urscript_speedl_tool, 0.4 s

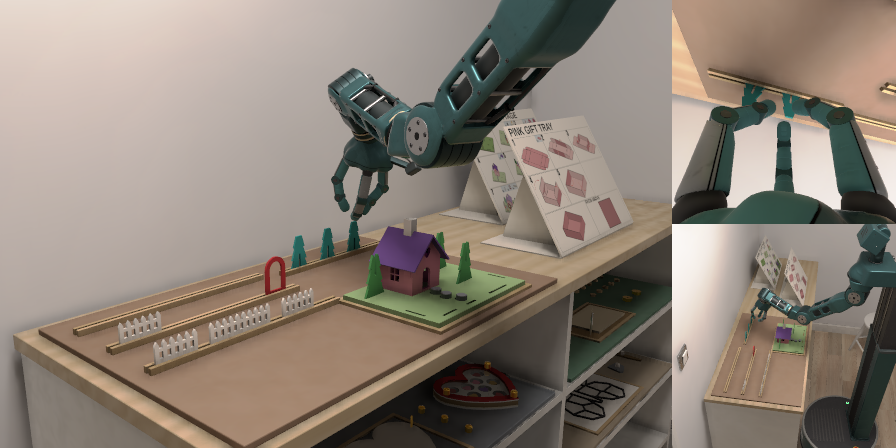R 36 267 1261, -21 95 23, -84 -5 -54, 24, tips 0 -20 153, 17 10 153, -18 10 153. Base. Camera 1193, 0 23 97, 100 1 0

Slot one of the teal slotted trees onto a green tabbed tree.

speedl(in_tool([-0.074, 0.060, 0.055, 0.06, -0.26, 0.49]), a=5)
rq_move(214)
set_thumb([0.000, 0.000, 0.000])
set_index([0.000, 0.000, 0.000])
set_middle([0.000, 0.000, 0.000])
set_base([0.000, 0.000, 0.000])
